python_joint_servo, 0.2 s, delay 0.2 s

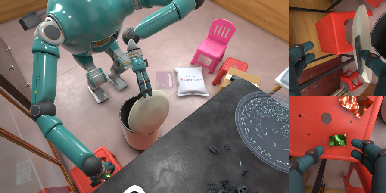R joints 90 58 -39 58 66 -83 -87, 686 -367 335, 0 1 -100, -20 98 1, 50, tips 0 -34 146, 12 32 146, -12 32 146. L joints 152 50 -97 128 -133 75 -78, 580 -43 627, 72 -27 -64, -60 22 -77, 87, tips 0 53 146, 12 -52 147, -12 -52 147. Torso joints 71. Camera 913 -301 1242, -43 33 -84, 62 79 0
right.servo_j([1.573, 1.007, -0.680, 1.007, 1.145, -1.452, -1.516])
right.gripper.move(0.050)
right.move_thumb(0.000, -0.034, 0.146)
right.move_index(0.012, 0.032, 0.146)
right.move_middle(-0.012, 0.032, 0.146)
left.servo_j([2.661, 0.875, -1.693, 2.235, -2.315, 1.315, -1.358])
left.gripper.move(0.087)
left.move_thumb(0.000, 0.053, 0.146)
left.move_index(0.012, -0.052, 0.147)
left.move_middle(-0.012, -0.052, 0.147)
torso.move(0.071)

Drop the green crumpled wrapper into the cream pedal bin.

right.move_thumb(0.000, -0.034, 0.145)
left.servo_j([2.649, 0.908, -1.682, 2.016, -2.290, 1.158, -1.550])
left.move_thumb(0.000, 0.052, 0.145)
